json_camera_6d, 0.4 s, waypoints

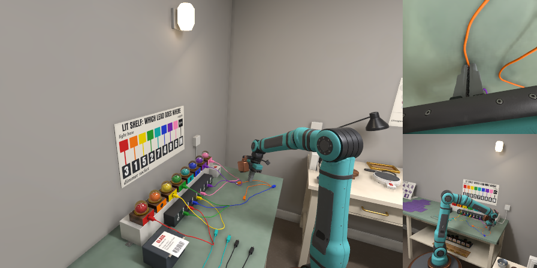R 313 293 1333, -21 95 22, 34 28 -90, 2. Camera 681, 1 -96 -29
{"arm": {"position": [0.313, 0.293, 1.333], "rotation": [0.917, 0.117, 0.380, 0.337, 0.279, -0.899], "gripper": 0.002}}

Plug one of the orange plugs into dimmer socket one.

{"arm": {"position": [0.357, 0.281, 1.376], "rotation": [0.819, 0.087, 0.567, 0.532, 0.253, -0.808], "gripper": 0.000}}
